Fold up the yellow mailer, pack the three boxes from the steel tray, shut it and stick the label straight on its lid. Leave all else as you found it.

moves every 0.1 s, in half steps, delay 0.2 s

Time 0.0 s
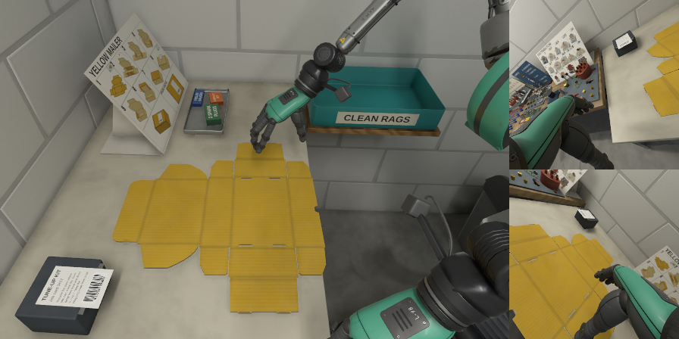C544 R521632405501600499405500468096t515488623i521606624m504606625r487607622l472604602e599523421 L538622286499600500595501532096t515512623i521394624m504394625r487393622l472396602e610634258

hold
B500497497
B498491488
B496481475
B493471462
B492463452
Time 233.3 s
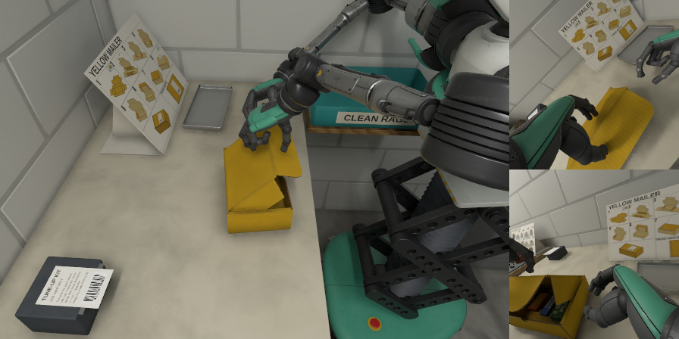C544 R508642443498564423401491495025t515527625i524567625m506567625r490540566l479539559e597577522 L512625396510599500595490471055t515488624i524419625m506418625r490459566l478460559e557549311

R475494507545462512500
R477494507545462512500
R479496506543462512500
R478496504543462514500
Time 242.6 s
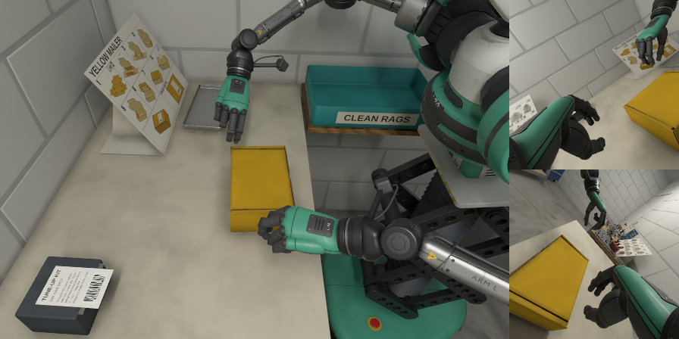C544 R493631416479597491498491400025t515527624i524567626m506566625r490540566l479539560e563563494 L513633330447583518582556486030t515476625i523431625m506431625r490460566l479461560e634606277

R508490500510502500500 L408512449497486527500
L390512481500492520500
L380512503499494516500
L380510513501494514500
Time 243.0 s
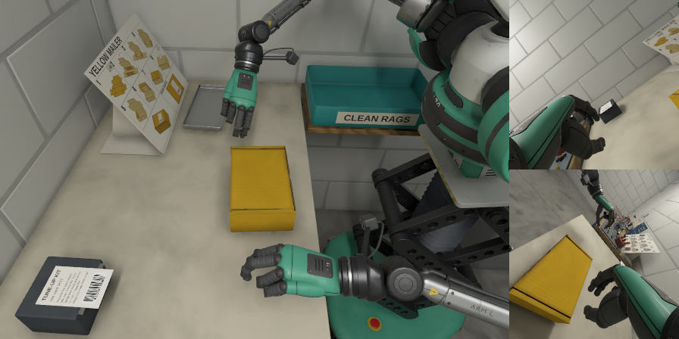C544 R495628416479598500496499400025t515527624i524567626m506566625r490540566l479539560e564557493 L497635318430571508570571493030t515476625i523431625m506431625r490460566l479461560e628623286

L381510515501496514500
R502500500 L381508515501496514500
L380508513501496514500
L385508514501496514500
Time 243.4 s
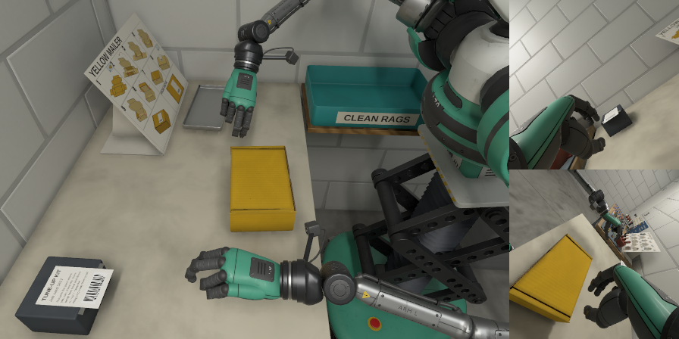C544 R495628416479598500496499400025t515527624i524567626m506566625r490540566l479539560e564557493 L473637320423564506563577495030t515476625i523431625m506431625r490460566l479461560e607634296

L398508512500496512500
L418508510500496510500
L452504503
hold
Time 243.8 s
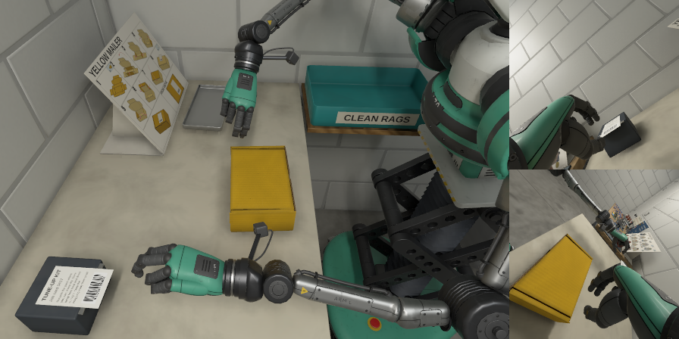C544 R495629416479598500496499400025t515527624i524567626m506566625r490540566l479539560e564557493 L454638323418558505558582497030t515476625i523431625m506431625r490460566l479461560e589637309

hold
hold
hold
L483514495500502500500
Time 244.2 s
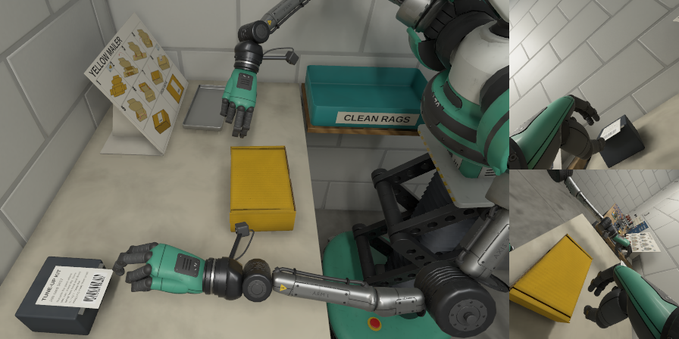C544 R496629416479598500496499400025t515527624i524567626m506566625r490540566l479539560e564557493 L450638323417556504556583497030t515476625i523431625m506431625r490460566l479461560e587637311

L464526493
L452534493500502500500
L453534497500502500500
L459528500
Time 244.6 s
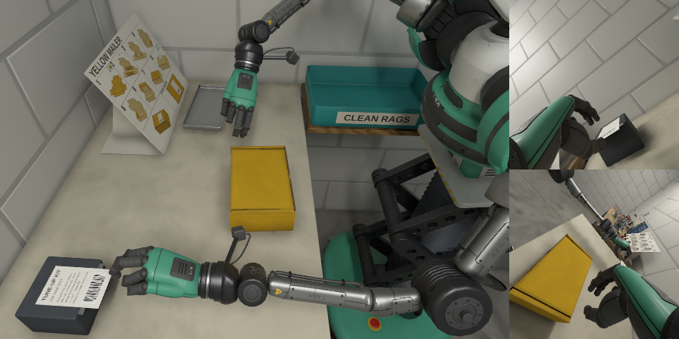C544 R496629416479598500496499400025t515527624i524567626m506566625r490540566l479539560e564557493 L445642322417556505556583497030t515476625i523431625m506431625r490460566l479461560e581635313

L470520502
L484510501
hold
L500500500
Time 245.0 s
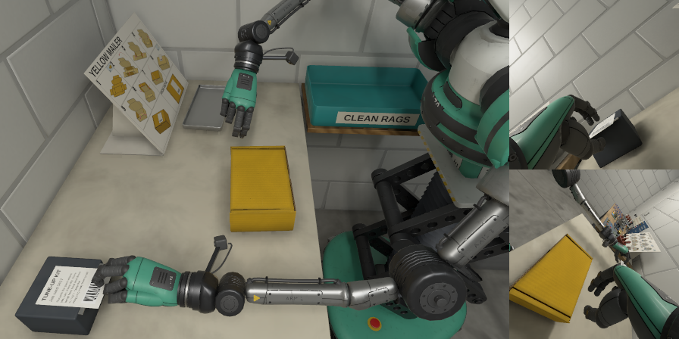C544 R495629416479598500496499400025t515527624i524567626m506566625r490540566l479539560e564557493 L437647322417556506556583496030t515476625i523431625m506431625r490460566l479461560e574632318

hold
hold
L485502495t500493500i500505500m500504500
L470506494
L473504495i500505500m500505500
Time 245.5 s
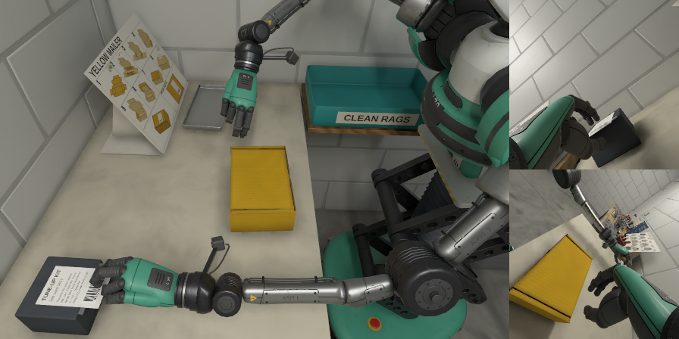C544 R496629416479598500496499400025t515527624i524567626m506566625r490540566l479539560e564557493 L437648322417556506556583496030t515476625i523431625m506431625r490460566l479461560e573632318

Lt500494500i500505500m500505500
Lt500495500i500505500m500505500
L502498500t500494500i500505500m500505500
Lt500494500i500506500m500505500
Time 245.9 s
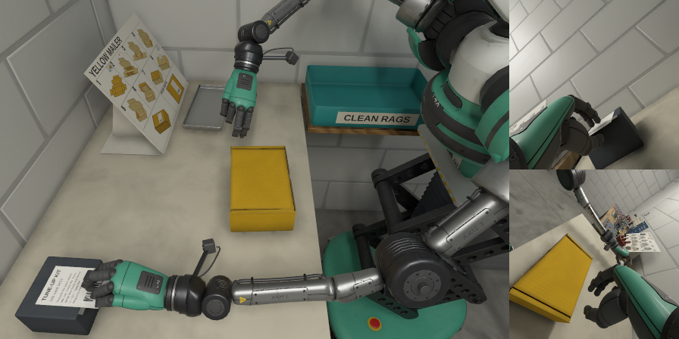C544 R495629416479598500496499400025t515527624i524567626m506566625r490540566l479539560e564557493 L433648322417556506556583496015t515468625i523438626m506437625r490460566l479461560e569629320

Lt500494500i500506500m500505500
Lt500494500i500506500m500505500
Lt500494499i500501499m500505500
Lt500496499i500503499m500501500
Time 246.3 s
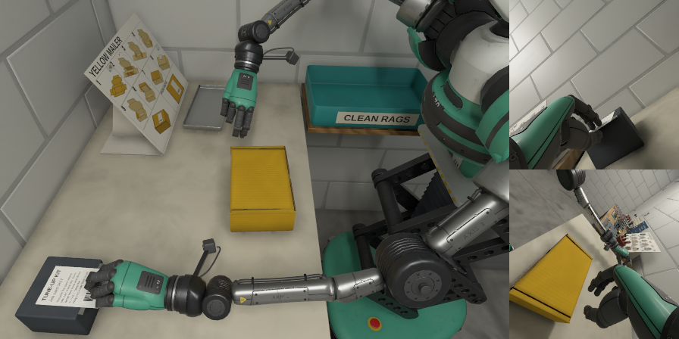C544 R496629416479598500496499400025t515527624i524567626m506566625r490540566l479539560e564557493 L433648321417556506556583496003t515462625i524444626m506443625r490460566l479461560e569629320

R502504487t500498500i500503500m500503501 L500490500t500492497i499505498m500502498l500500499
R506514466 L498470500t501489496i499507498m500505497r500500497l501500497
R508518460t500498500 L500450500t501488495i498508497
L508438498t501490496r500500497
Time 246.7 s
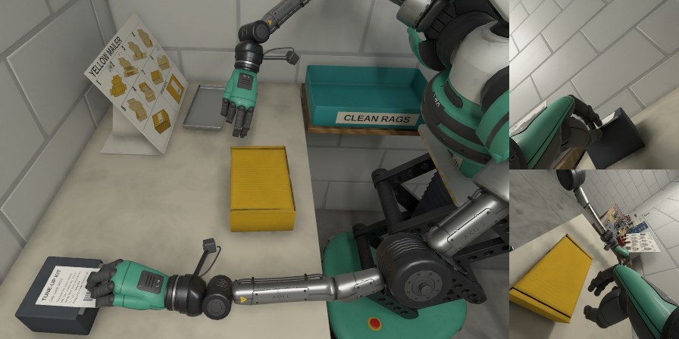C544 R496629415479598500496499400027t515526624i524568626m506568625r490540566l479539560e563557491 L433647322417556505556583496000t515458624i524445626m506444625r490460566l479461560e569629319

R505500493 L514438497m499505498r500500497l501500497
L518440499500502498500
L518444499r500500497
L520446498499500496500r500500497l500500498
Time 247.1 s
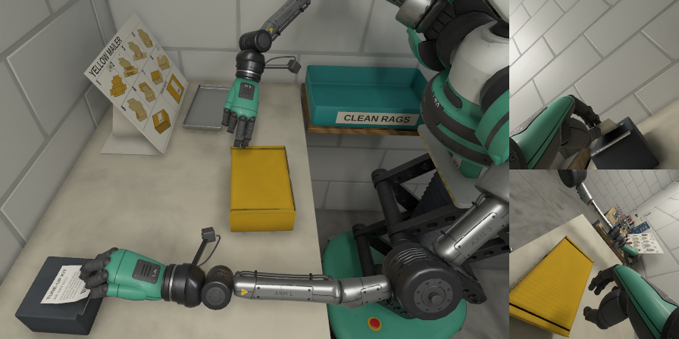C544 R497631410479598500496499400030t515525624i524569626m506569626r490540566l479539560e562557490 L434636321417556505556583496000t515457624i524446625m506445625r490460562l479461556e572627311

L522446498
L522444498502500498500
L534458518t502491497r499499498l500499498e522490467
L557476552500500500500e539524490
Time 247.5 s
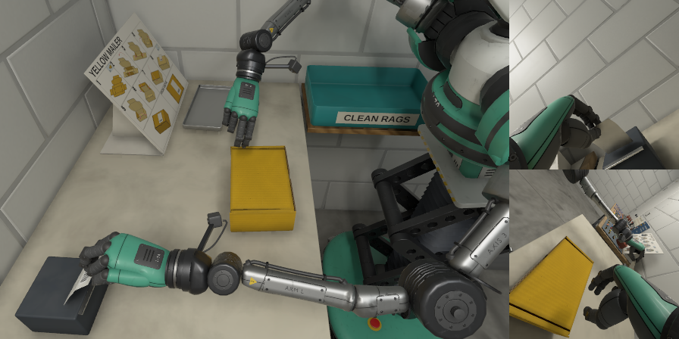C544 R497631410479598500496499400030t515525624i524569626m506569626r490540566l479539560e562557490 L438625321419558505558581496000t515457624i523446625m506445625r491460559l479461554e575624303

L577494579498498502500e554556518
L582498586498496502500e556566536
L582496586501494504500r500498499l500499499e553562543
L582498586501494504500
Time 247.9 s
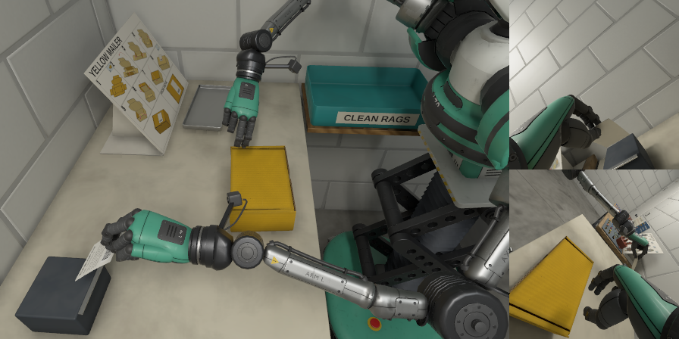C544 R497631410479598500496499400030t515525624i524569626m506569626r490540566l479539560e562557490 L450621332419558505558582496000t515457624i523446625m506446625r490459557l479460552e584632304

L582498586501494504500
L582498586
L582498588498496502500
L582498588499494504500
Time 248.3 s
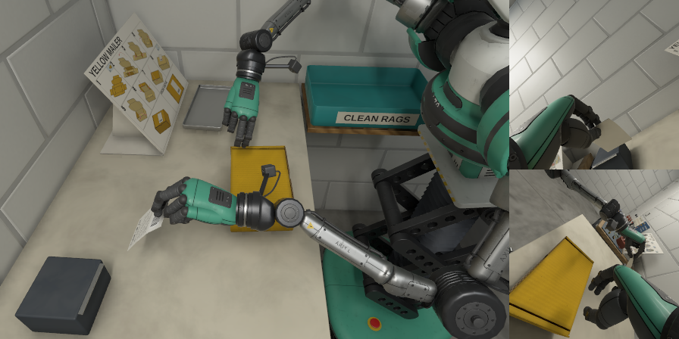C544 R497631410479598500496499400030t515525624i524569626m506569626r490540566l479539560e562557490 L468620350417556502556583499000t515457624i523446625m506446625r490458556l478459551e595642314

L580498588e555534571
L580498588501496504500e556526567
L580498586500496502500e546516550
R500500500 L582498586500494502500e531508522
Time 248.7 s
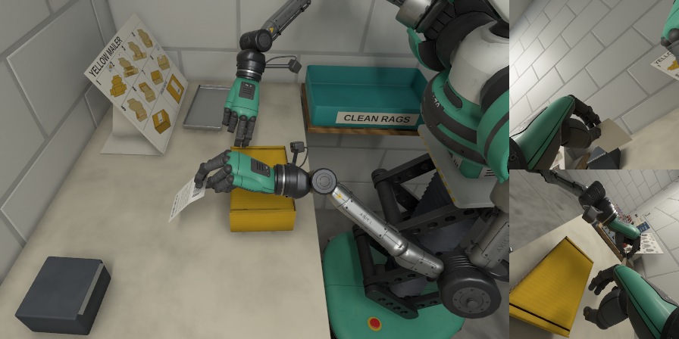C544 R497631410479598500496499400030t515525624i524569626m506569626r490540566l479539560e562557490 L483620366416554499554584500000t515457624i523446625m506446625r490458556l478459551e606649327

L582498586499494504500e516504507
L582498586499496504500e505502505
L580500586500496502500e498502511
L580504586500496502500e491500516
